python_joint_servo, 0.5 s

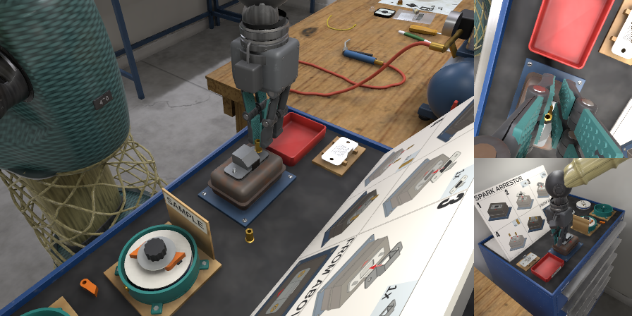R joints 157 7 19 101 -16 -59 123, 708 -106 92, 1 -1 -100, 99 -16 1, 9. Torso joints 484. Camera 894 -517 438, -38 64 -67, 88 46 -5
arm.servo_j([2.740, 0.114, 0.338, 1.765, -0.280, -1.033, 2.148])
arm.gripper.move(0.009)
torso.move(0.484)

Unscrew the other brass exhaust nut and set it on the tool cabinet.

arm.servo_j([2.742, 0.093, 0.314, 1.754, -0.242, -1.034, 2.232])
arm.gripper.move(0.024)
